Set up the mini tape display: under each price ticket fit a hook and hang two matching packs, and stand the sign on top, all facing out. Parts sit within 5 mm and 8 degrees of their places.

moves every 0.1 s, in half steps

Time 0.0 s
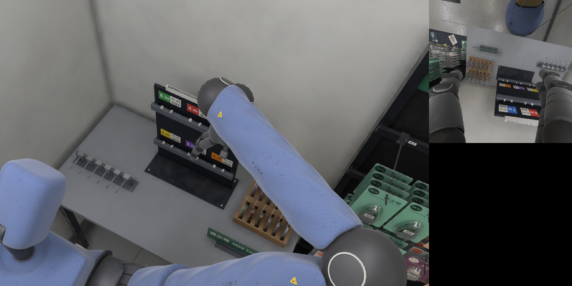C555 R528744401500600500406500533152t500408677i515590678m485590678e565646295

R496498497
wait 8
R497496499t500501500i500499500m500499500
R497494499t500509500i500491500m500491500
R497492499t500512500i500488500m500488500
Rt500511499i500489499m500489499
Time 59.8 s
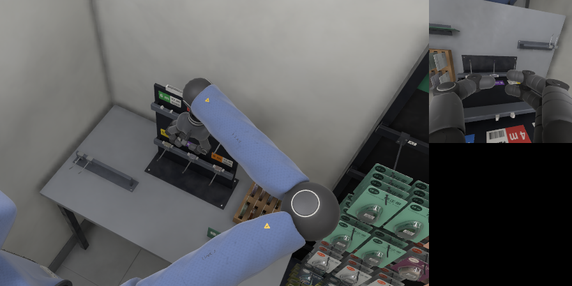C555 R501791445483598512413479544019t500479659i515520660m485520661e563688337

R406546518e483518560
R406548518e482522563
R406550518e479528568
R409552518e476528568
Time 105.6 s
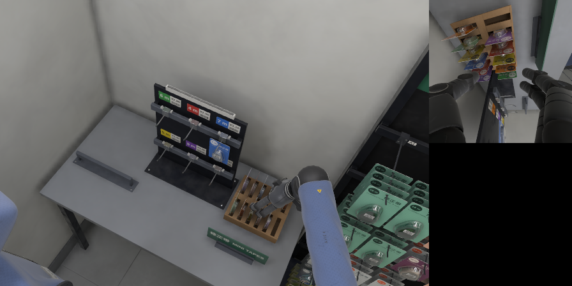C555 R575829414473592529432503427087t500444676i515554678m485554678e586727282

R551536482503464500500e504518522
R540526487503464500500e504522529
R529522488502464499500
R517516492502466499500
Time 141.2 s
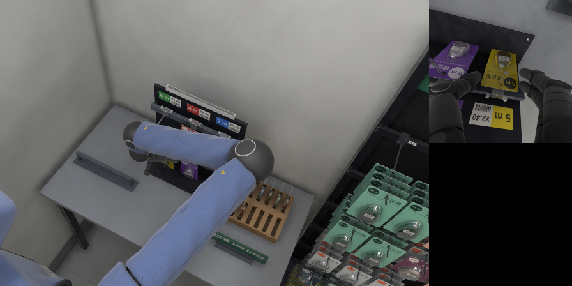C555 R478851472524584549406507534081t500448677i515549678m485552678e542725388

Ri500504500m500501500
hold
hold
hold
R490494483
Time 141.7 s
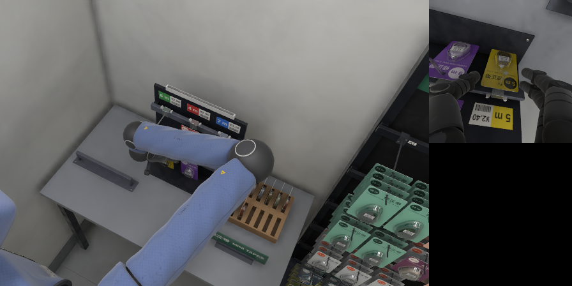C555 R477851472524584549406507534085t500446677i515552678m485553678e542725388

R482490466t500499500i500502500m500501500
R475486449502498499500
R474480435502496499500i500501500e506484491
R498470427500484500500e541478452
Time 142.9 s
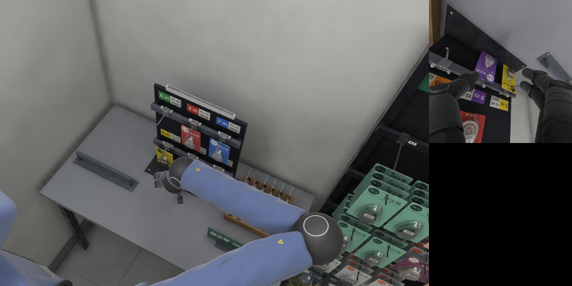C555 R495836438498584554402508484086t500445677i515554678m485554678e576721335

R571484467500466503500
R579486469500464500500
R586490471500462500500
R588492474500462500500e519528381
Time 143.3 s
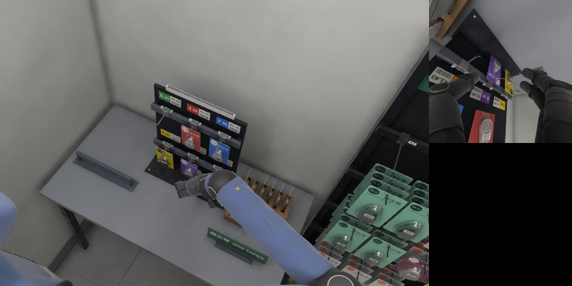C555 R511833432485584552408508460086t500445677i515554678m485554678e585728304

R588494477500462500500e510518406
R590496480500462500500e505516426
R590498483500462500500e504512445
R588502484500462500500e500506470
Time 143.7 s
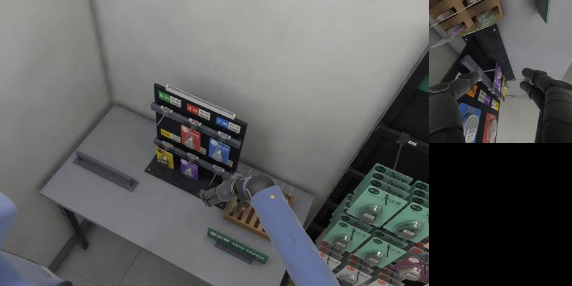C555 R533833427468584544426507433086t500445677i515554678m485554678e587731287

R585506487499464498500
R584504489499464498500
R580506490499462498500
R573508491499462498500
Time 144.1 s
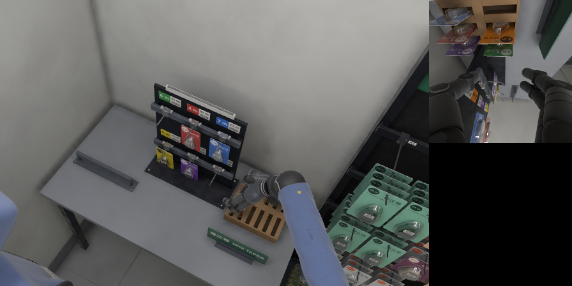C555 R552836424457584533449507414086t500445677i515554678m485554678e586731288

R564508492499466498500
R554510495500470497500e497500547
R536516495500478497500e500518537
R516526498499488498500e504526525
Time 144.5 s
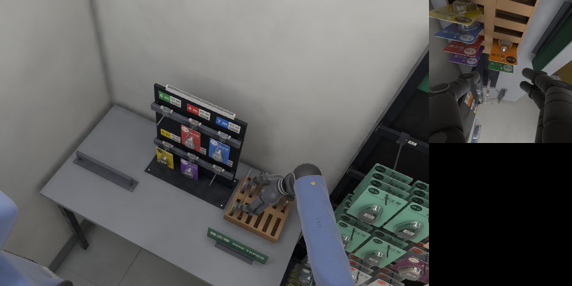C555 R562839422451584524467507406086t500445677i515554678m485554678e586731295

R503526498e502516516
R497514500e500508513
R497504500
hold
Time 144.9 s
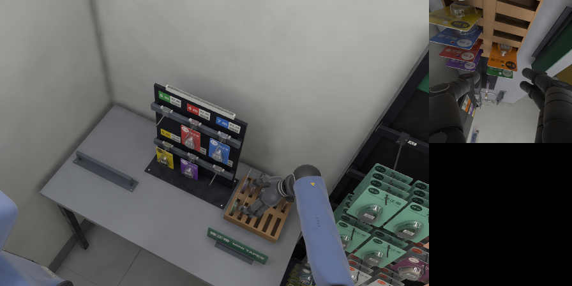C555 R563843422451584523468507406086t500445677i515554678m485554678e586733297

hold
R497500500
R497512500
R496524498
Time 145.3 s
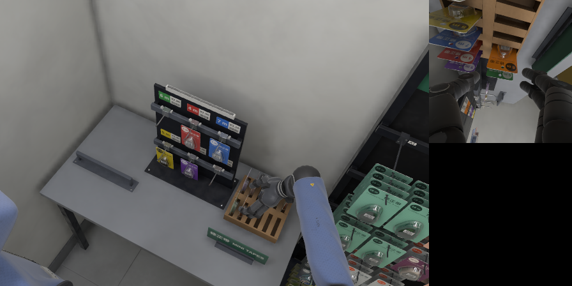C555 R563845422451584523468507406086t500445677i515554678m485554678e587733297

R496536498
R496544501
R496540501
R497530500
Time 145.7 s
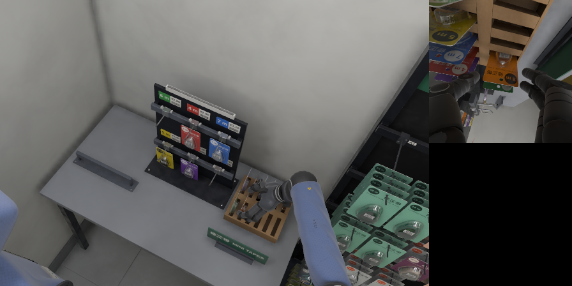C555 R562854422451584523468507406086t500445677i515554678m485554678e587737300

R497518500
R497508500
R497502500
hold
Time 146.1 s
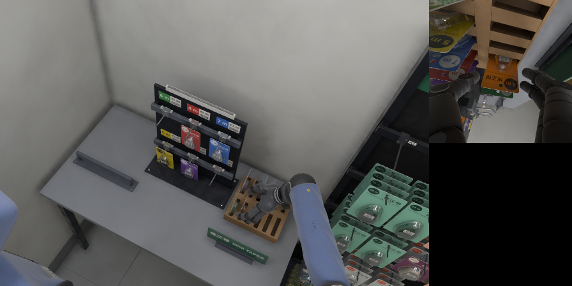C555 R562857423451584523467507406086t500445677i515554678m485554678e587739300

hold
R498498497
R496498495t500504500i500496500m500496500
Ri500495500m500495500
Rt500504500i500495500m500495500
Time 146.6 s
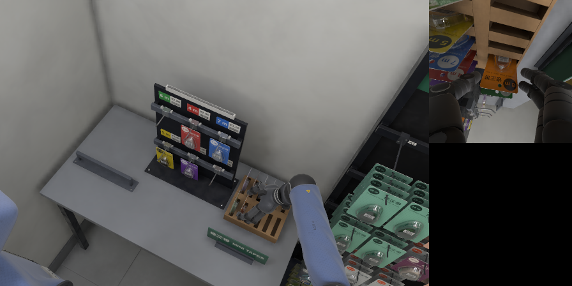C555 R562857422451584523467507406080t500448677i515550678m485550678e587739300

Rt500504499i500495499m500495499
Rt500505498i500495498m500495498
Rt500502500i500498500m500498500
Rt500503500i500499501m500498501
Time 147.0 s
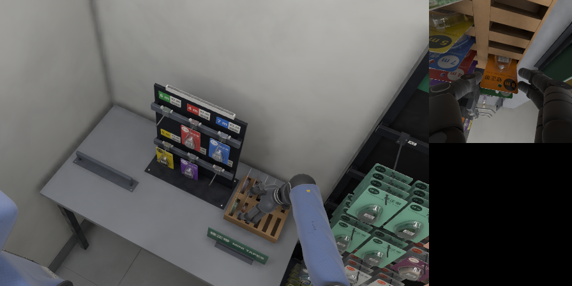C555 R562857422451584523467507406074t500451676i515546677m485548677e587739300

hold
Rt500505500i500496499m500494499
hold
hold
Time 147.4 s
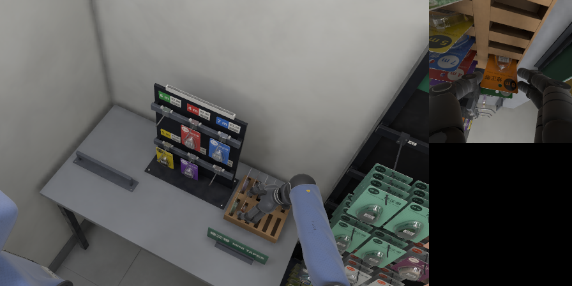C555 R562857422451584523467507406070t500452677i515543677m485547677e587739300

R497486500
R497474500
R497458500
R497444500e498478497
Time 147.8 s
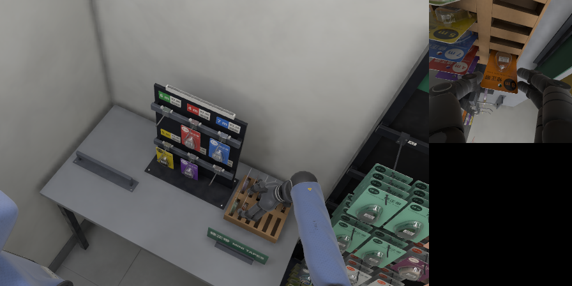C555 R562851422452584523467507406070t500453677i515543677m485547677e587738298

R497438500e498474494
R496434498500502500500e499478486
R493432488500510500500e499484466
R488430477500518500500
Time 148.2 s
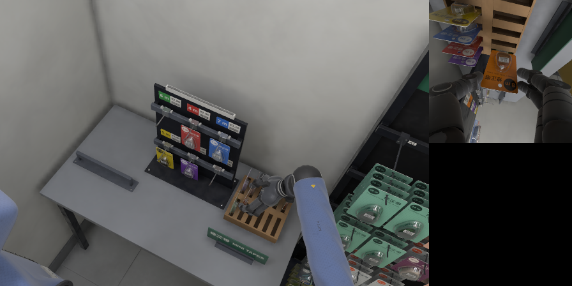C555 R562837420453584526462508408070t500453677i515543677m485547677e587732293

R479434468500528500500
R474444465500534500500
R469454468501534502500
R464462475500534503500
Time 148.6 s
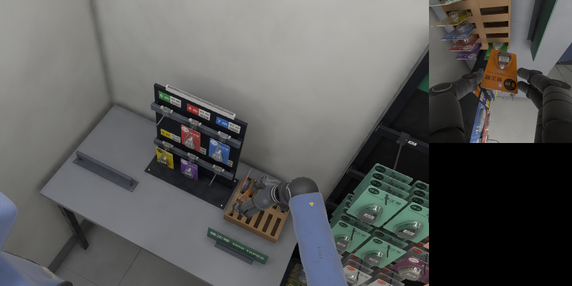C555 R557826414460584536443508418070t500453677i515543677m485547677e586734274

R461468481500536503500
R460474487500536500500
R457478489500534500500
R454484495501534502500
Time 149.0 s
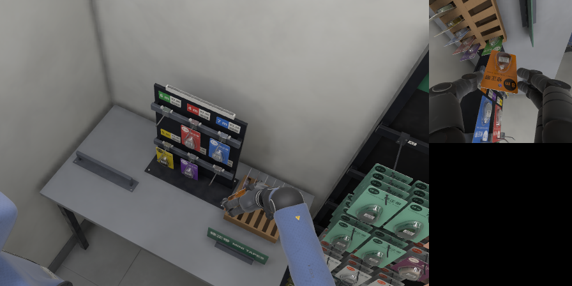C555 R548820411473584547421508440070t500453677i515543677m485547677e585737265

R454492499501534502500e498500487
R452498503501536502500
R452502509500536500500
R453508510500534500500
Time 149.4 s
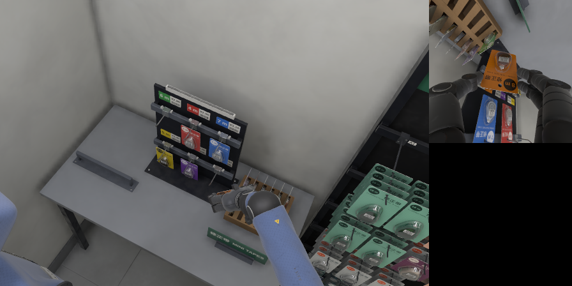C555 R539821413486584553407508463070t500453677i515543677m485547677e585736265

R454514512500536500500
R454520515500536500500
R458526517500536500500e505484566
R459532518500536500500e503482580
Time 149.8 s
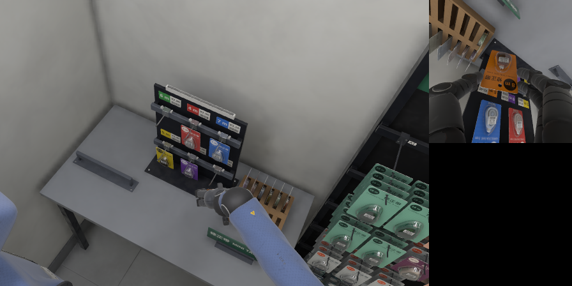C555 R530826417501584555401507491070t500453677i515543677m485547677e587733279

R460536520502536499500e501486589
R463542520502536499500
R470546523500536500500
R474550522500536500500
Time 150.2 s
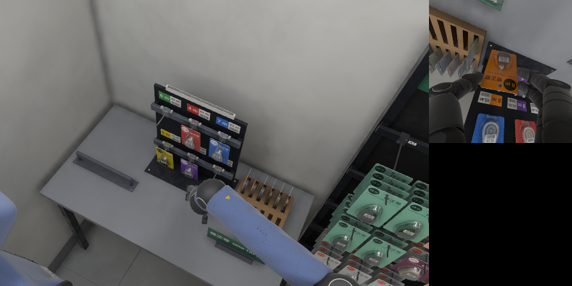C555 R523837422515583553402507518070t500453677i515543677m485547677e586730303

R478548521502532499500
R485544524500526497500e480500600
R494530525499516498500
R499518526
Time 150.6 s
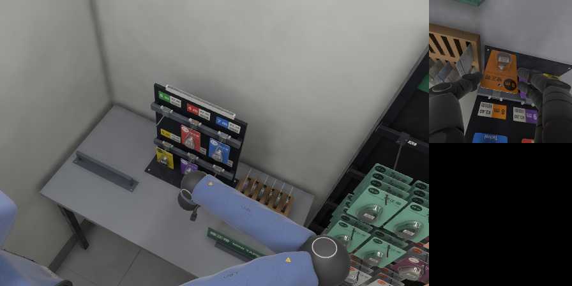C555 R521846427524583550406507533070t500453677i515543677m485547677e581729325

R503506518500502500500
R502500509
R499498506
hold
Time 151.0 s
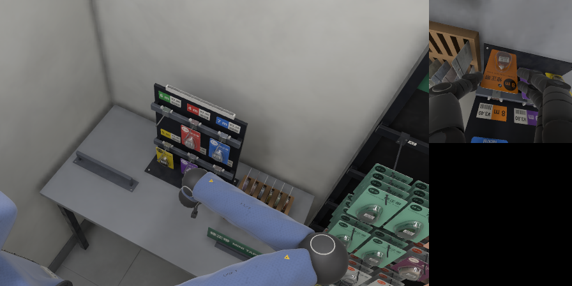C555 R522847430524583550406507534070t500453677i515543677m485547677e581730327

hold
hold
R500502510
R503508520500498497500
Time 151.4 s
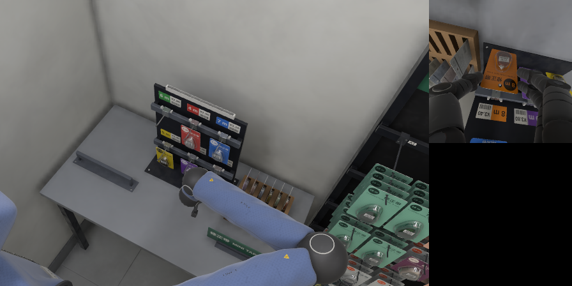C555 R522847431524583550406507534070t500453677i515543677m485547677e581731328

R505510524
R507508522
R507506520502500499500
R506506518e502506499
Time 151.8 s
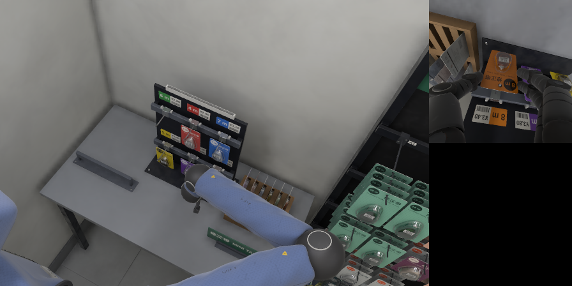C555 R524850436525583550406509533070t500453677i515543677m485547677e580733330

R508504521
R510502523
R512500526
R512496529
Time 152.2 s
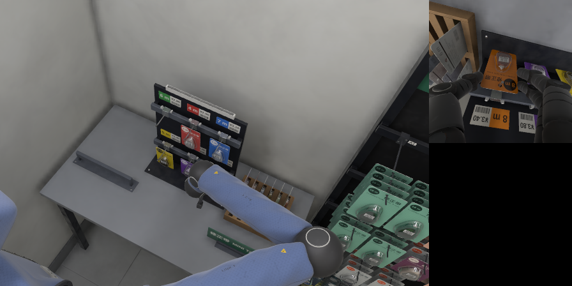C555 R527851442525583550406509533070t500453677i515543677m485547677e580733332

R512496529
R511496524t500502500m500497500
R505496514t500501500m500499500
Rt500499500i500501501m500501501
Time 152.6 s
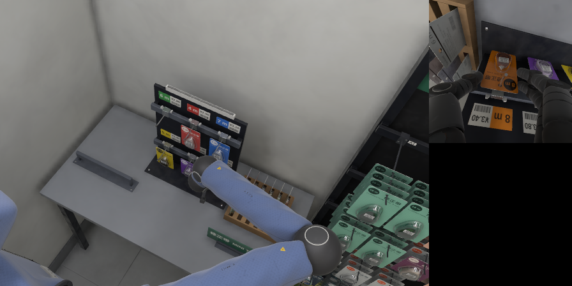C555 R530851446525583550406508533070t500452677i515543677m485548677e579734333

Rt500498500i500502502m500502501
Rt500496500i500504501m500503500
R497496500t500495500i500505501m500504500
Ri500507500m500504500
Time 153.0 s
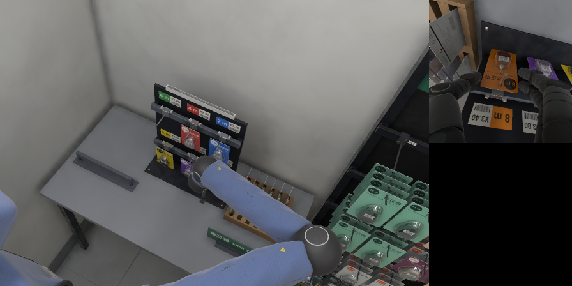C555 R529851446525583550406508533079t500448677i515547678m485551678e579734333

Rt500497500i500506500
hold
hold
Ri500502500
hold
Ri500501500
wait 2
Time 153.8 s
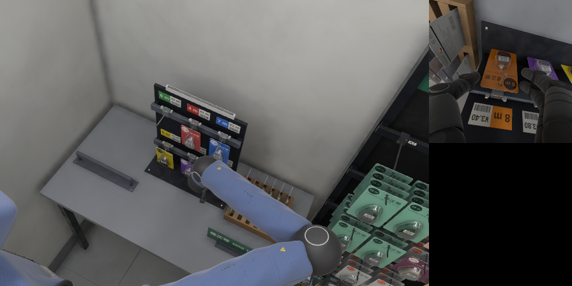C555 R529851446525583550406508533085t500446677i515553678m485553678e579734333

R489494486e503498490
R481490467t500499500i500501500m500501500e503494488
R473486448500498500500e508494471
R471486437500494500500t500499500e513500458
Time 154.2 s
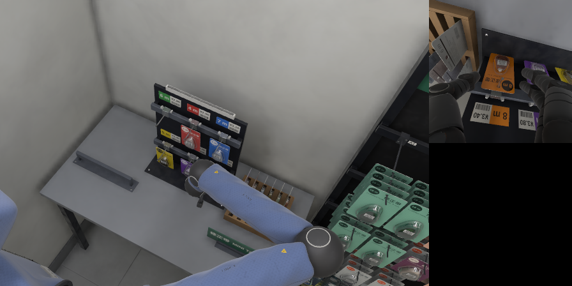C555 R526849440525582551406508532085t500445677i515553678m485553678e580732330

R489486451498482501500t500499500
R507488472498470501500
R518490481498464501500
R520488487500462500500
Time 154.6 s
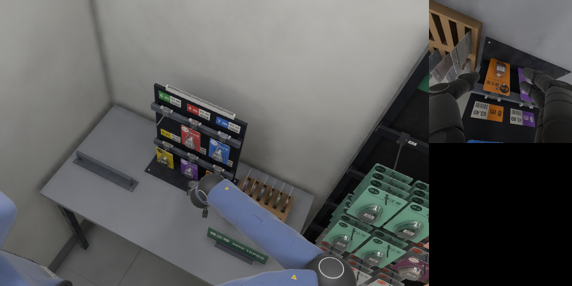C555 R527847432515583554401509514086t500445677i515553678m485554678e585735312

R520486487500462500500e514516405
R520488487500462500500e510512410
R522488489500462500500
R526488488498462501500
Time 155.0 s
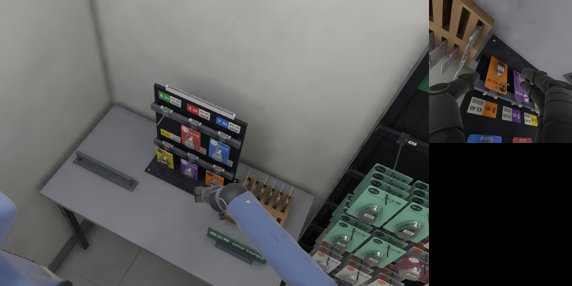C555 R531845429499583555402509485086t500445677i515553678m485554678e587737295

R532486489498462501500
R537484493500462500500
R538482494500464500500
R538482497500464500500e499496476
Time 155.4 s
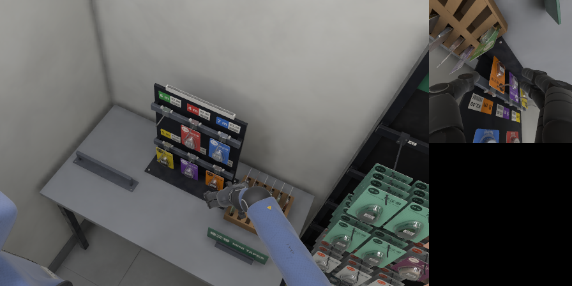C555 R539842427483584552410509457087t500445677i515553678m485554678e587739284

R538484497500462500500e499492486
R538484497498462501500e498492501
R536486498498464501500e500492507
R533486501499464498500e500488517
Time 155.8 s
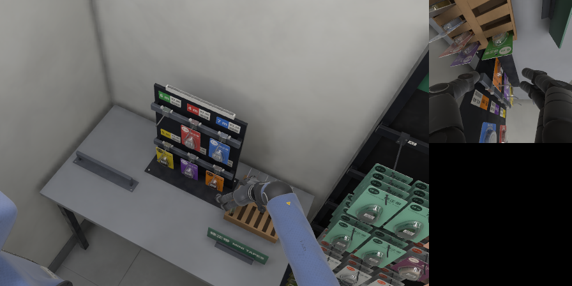C555 R547840427468584545426508433087t500445677i515553678m485554678e587736283

R529488498499464498500e499488528
R523488500499464498500e497482537
R518490501499464498500
R514492502497464500500
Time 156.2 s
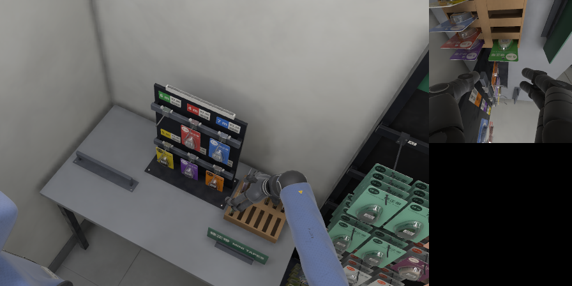C555 R553838426458584534448508415087t500445677i515553678m485554678e587732290

R508496501497466500500
R503502500499472498500
R500514500500482500500
R497524500500492500500
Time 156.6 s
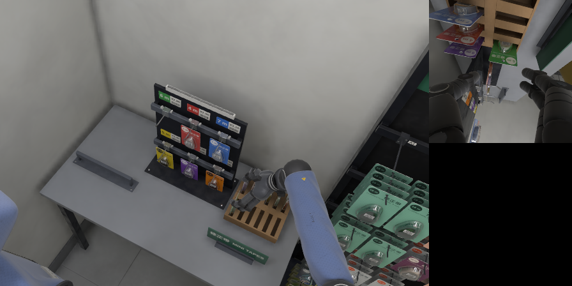C555 R554839426452584524467508406087t500445677i515553678m485554678e586730299

R499522498
R499510498
R497502500
hold
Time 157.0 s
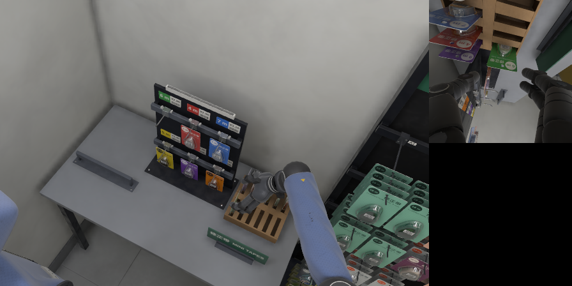C555 R555843426451584523467507406087t500445677i515553678m485554678e586731301

hold
hold
R497510500
R497524500
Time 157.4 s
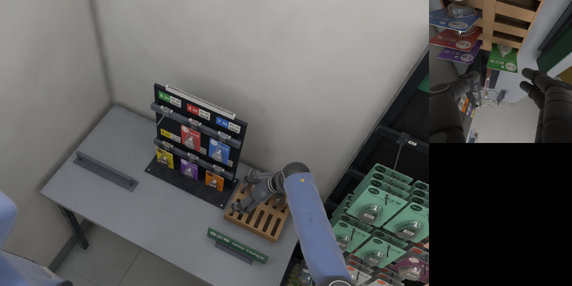C555 R555844426452584523467507406087t500445677i515553678m485554678e586732301

R496538498
R494544499
R496538501e501514514
R497530500
